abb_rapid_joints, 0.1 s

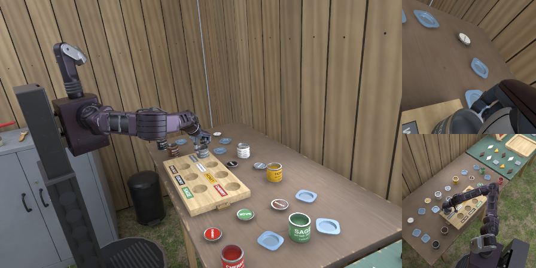R joints 112 79 -126 121 65 -42 34, 450 -275 880, 0 0 -100, 95 32 0, 34, tips 13 7 105, 13 69 106, 5 38 52, -9 36 47, -18 35 43. Torso joints 603. Base. Camera -158 -1182 1374, 52 77 -36, 79 -59 -12
MoveAbsJ [111.6,78.6,-126.3,120.6,65.4,-42.1,33.9], vmax, fine, tool0;
g_MoveTo 34.1;
Set_thumb [13.5,6.9,104.7];
Set_index [12.9,69.0,105.6];
Set_middle [5.0,38.1,52.3];
Set_ring [-8.8,35.7,47.3];
Set_little [-18.3,34.9,42.9];
Set_torso [602.9];
Set_base [0.0,0.0,0.0];

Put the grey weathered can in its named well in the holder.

MoveAbsJ [111.3,78.5,-126.3,120.6,65.0,-41.9,34.2], vmax, fine, tool0;
g_MoveTo 37.0;
Set_thumb [12.5,3.9,104.7];
Set_index [12.9,72.0,105.6];
Set_middle [5.0,38.2,52.2];
Set_ring [-9.0,35.9,47.3];
Set_little [-18.0,34.9,42.8];
